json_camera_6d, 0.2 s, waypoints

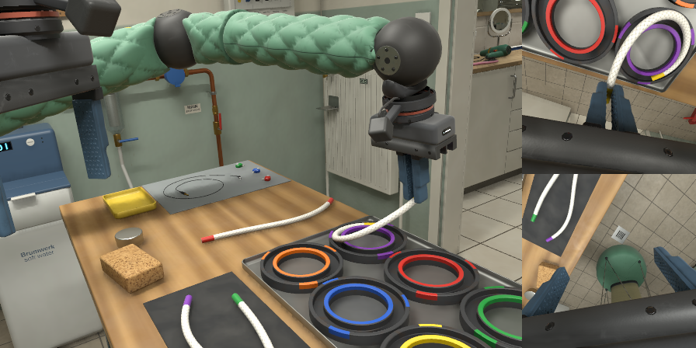R -171 12 368, 7 94 32, -26 33 -91, 110. L 231 27 667, 20 90 40, -57 -22 79, 8. Camera 363, -8 -94 -32
{"right": {"position": [-0.171, 0.012, 0.368], "rotation": [0.962, 0.016, -0.272, -0.262, 0.329, -0.907], "gripper": 0.110}, "left": {"position": [0.231, 0.027, 0.667], "rotation": [-0.797, 0.382, -0.467, -0.571, -0.223, 0.790], "gripper": 0.008}}

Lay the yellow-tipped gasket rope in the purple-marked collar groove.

{"right": {"position": [-0.171, 0.012, 0.368], "rotation": [0.962, 0.015, -0.272, -0.261, 0.330, -0.907], "gripper": 0.110}, "left": {"position": [0.231, 0.032, 0.682], "rotation": [-0.653, 0.467, -0.597, -0.728, -0.169, 0.664], "gripper": 0.006}}
